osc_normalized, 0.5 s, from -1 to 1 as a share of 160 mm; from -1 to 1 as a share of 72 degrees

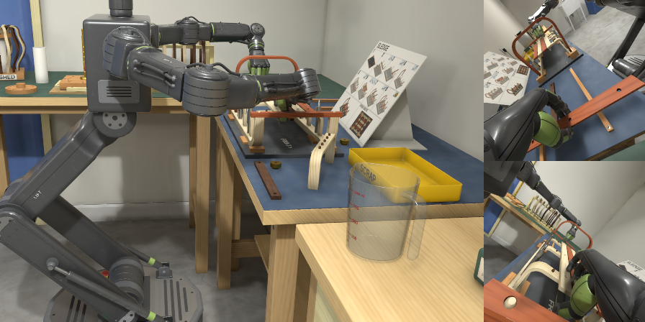R 446 -145 934, 0 50 -87, 0 87 50, 24, tips 16 19 106, 16 74 107, 6 43 74, -10 41 66, -21 39 59. L 491 450 901, -4 -5 -100, -2 100 -4, 21, tips 14 -29 124, 24 -64 126, 7 -65 126, -10 -43 56, -22 -42 51. Base. Camera 108 -1483 1264, 17 93 -33, 99 -17 4

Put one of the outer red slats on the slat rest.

[-0.004, 0.025, 0.000, 0.000, 0.000, 0.000, 0.50, 0.000, 0.000, 0.000, 0.000, 0.000, 0.000, 0.000, 0.000, 0.000, 0.000, 0.000, 0.000, 0.000, 0.000, 0.000, 0.006, 0.049, -0.225, 0.001, -0.002, -0.013, 0.87, 0.006, 0.004, -0.004, 0.000, 0.000, 0.000, -0.003, 0.008, -0.002, 0.000, 0.000, 0.000, 0.000, 0.000, 0.000, 0.000, 0.000, 0.000]
